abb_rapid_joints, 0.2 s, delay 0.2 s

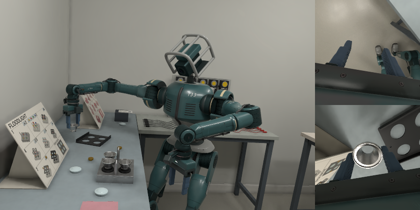R joints 108 87 -109 87 -86 89 88, 389 -543 122, 1 5 -100, -100 -5 -1, 58. L joints 98 37 -109 79 -80 77 16, 545 229 87, 0 -1 -100, -39 -92 1, 66. Torso joints 353. Base. Camera 1360 589 574, -84 -50 -20, -52 85 9
T_ROB_R: MoveAbsJ [107.7,86.5,-108.7,87.4,-86.0,88.6,87.8], vmax, fine, tool0;
T_ROB_R: g_MoveTo 58.1;
T_ROB_L: MoveAbsJ [97.9,37.3,-109.1,78.7,-80.1,77.2,16.4], vmax, fine, tool0;
T_ROB_L: g_MoveTo 65.6;
Set_torso [353.4];
Set_base [0.0,0.0,0.0];

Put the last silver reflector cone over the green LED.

T_ROB_R: MoveAbsJ [112.0,79.1,-110.1,99.0,-84.3,90.5,84.0], vmax, fine, tool0;
T_ROB_R: g_MoveTo 48.3;
T_ROB_L: MoveAbsJ [97.9,37.3,-109.1,78.7,-80.2,77.1,16.5], vmax, fine, tool0;
Set_base [0.2,0.0,0.0];
